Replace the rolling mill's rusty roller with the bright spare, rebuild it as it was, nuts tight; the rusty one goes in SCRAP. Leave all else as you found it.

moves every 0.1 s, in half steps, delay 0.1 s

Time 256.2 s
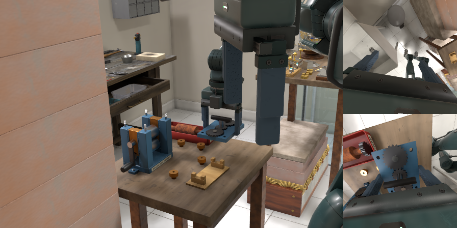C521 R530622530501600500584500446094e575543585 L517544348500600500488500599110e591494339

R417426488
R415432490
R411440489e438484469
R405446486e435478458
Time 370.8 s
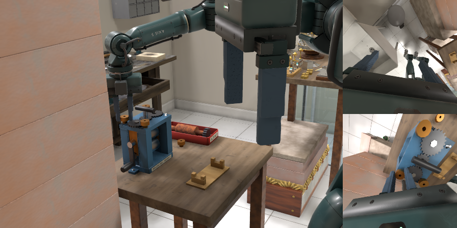C521 R461606518500600501600500498024e530537546 L517544348500600500488500599110e591494339

R497500493498608500500
R495500493498610502500
R495500495498608502500
R495498495498608502500
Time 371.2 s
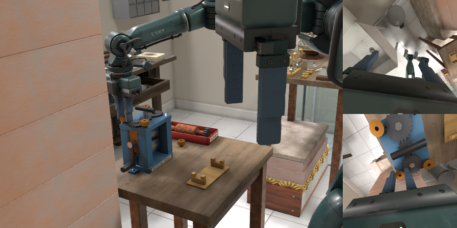C521 R462606518500600501566500425024e530537545 L517544348500600500488500599110e591494339

R495498495498610502500
R493498495498610502500
R492498497498608502500e501490496
R492498497498610502500e501488496
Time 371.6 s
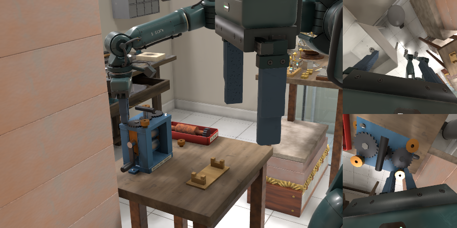C521 R462607517501600501491501400024e529536545 L517544348500600500488500599110e591494339

R494498497498610502500
R494498499500608502500
R494498499500610502500
R494498499500608502500
